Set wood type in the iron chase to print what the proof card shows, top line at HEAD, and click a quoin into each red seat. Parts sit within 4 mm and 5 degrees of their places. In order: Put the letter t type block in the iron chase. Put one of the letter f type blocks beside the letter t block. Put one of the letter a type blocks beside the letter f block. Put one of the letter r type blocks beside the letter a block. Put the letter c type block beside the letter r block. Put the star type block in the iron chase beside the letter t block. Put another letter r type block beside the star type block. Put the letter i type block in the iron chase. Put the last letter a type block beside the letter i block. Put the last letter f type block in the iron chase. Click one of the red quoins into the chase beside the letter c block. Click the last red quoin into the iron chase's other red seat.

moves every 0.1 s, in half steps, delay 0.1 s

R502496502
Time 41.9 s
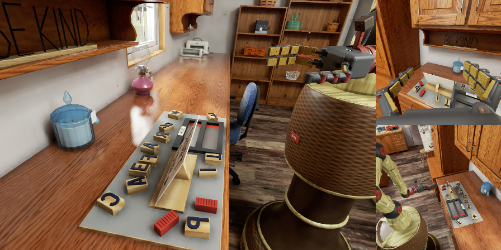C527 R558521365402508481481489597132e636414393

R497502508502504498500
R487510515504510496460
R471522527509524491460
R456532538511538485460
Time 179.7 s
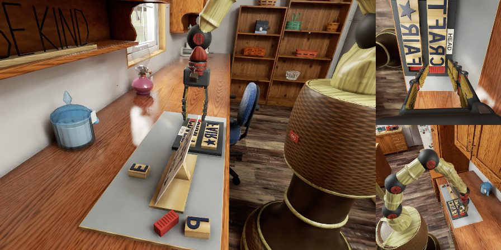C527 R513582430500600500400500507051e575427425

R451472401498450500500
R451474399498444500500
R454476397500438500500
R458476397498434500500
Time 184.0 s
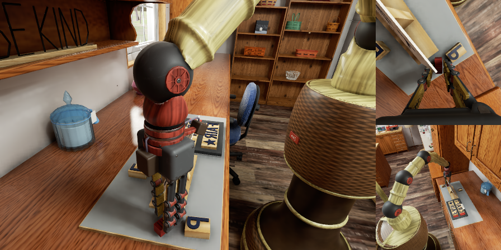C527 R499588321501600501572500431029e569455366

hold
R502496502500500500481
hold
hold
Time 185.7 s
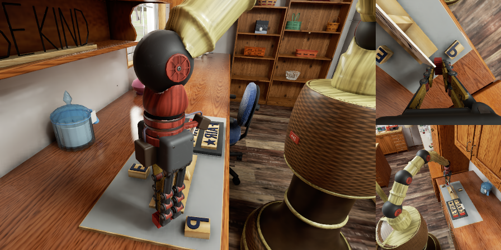C527 R497583322500600500559500419021e569452368

R496530504500556500500
R498526502500538502500
R502512502500518502500
R504502502
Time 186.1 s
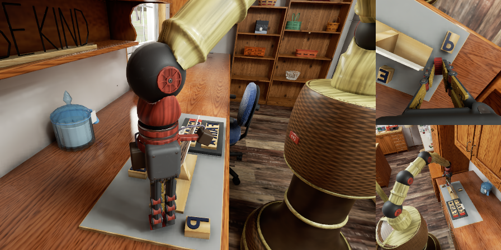C527 R496589322501600500529500404021e568456367

hold
hold
R502496502500500500510
R502496502500500500507
hold
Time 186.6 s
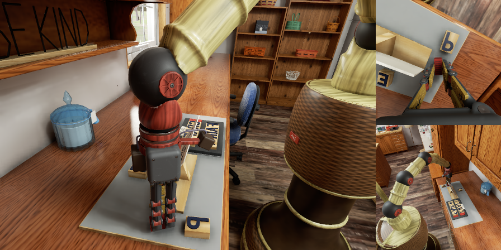C527 R496589322500600500528500404021e568456367

hold
hold
hold
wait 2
R502476502
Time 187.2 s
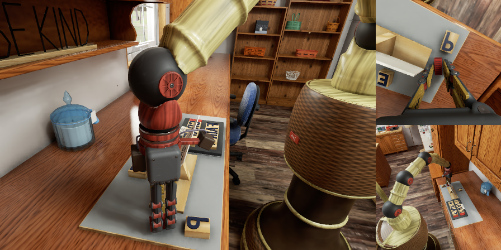C527 R496589322500600500528500404028e568456367

R502454502500504500532
R500422500500520500500
R502404502500540500500
R492390499500564500500
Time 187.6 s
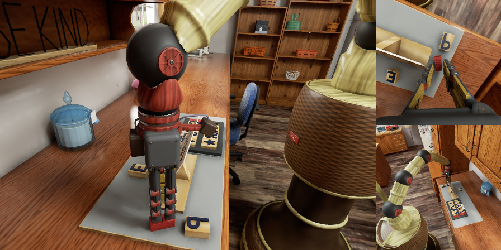C527 R496576322500600500515500401030e571449369

R488390499500582500500
R480400496500590500500
R476414494500584500500
R480442496500564498500
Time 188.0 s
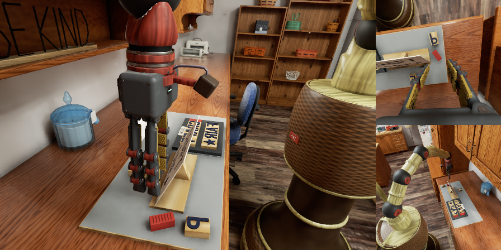C527 R492557321500600500459500409060e573441371

R490466499500546500500
R506498505500540500500
R519522508500544500500
R529558511500560500500
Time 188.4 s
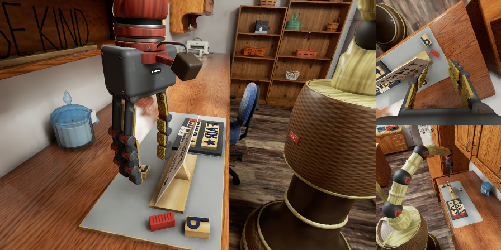C527 R492555321500600500432500426060e573441372

R527580509500576500500
R521594508500576500500
R512594505498562502500
R508578505498536502500
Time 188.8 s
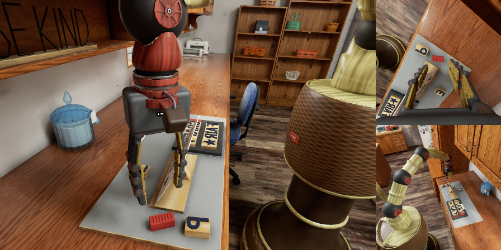C527 R496573322501600500406501466060e571447370

R504550502
R502520502500502500500
R502504502
hold
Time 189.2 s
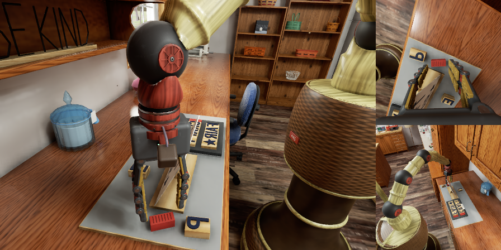C527 R496581322500600500404500472060e570451369

hold
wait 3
R504512502
R504528504
R504540504
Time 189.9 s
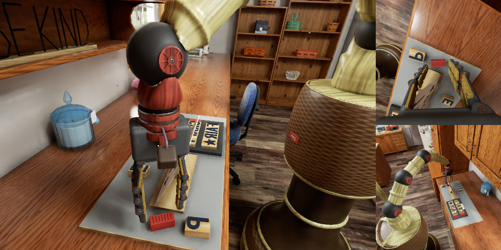C527 R496584322501600500404500472060e569453368

R502534502
R502520502
hold
hold
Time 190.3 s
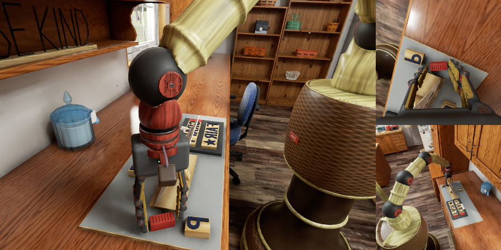C527 R496589322501600500404501472060e568456367

R504494502500500502478
hold
hold
R502498502
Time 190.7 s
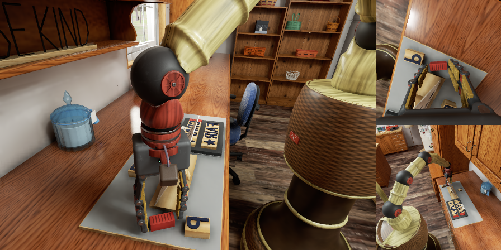C527 R496589322500600500404500472060e568456367

hold
hold
hold
hold
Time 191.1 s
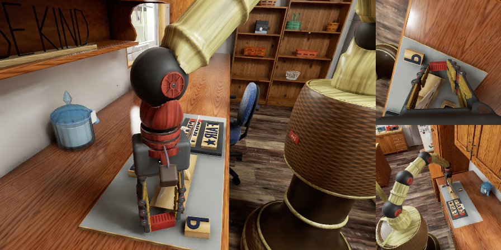C527 R496589322500600500404500472049e568456367

hold
hold
R502476502
R502452502
R498418500500502500500
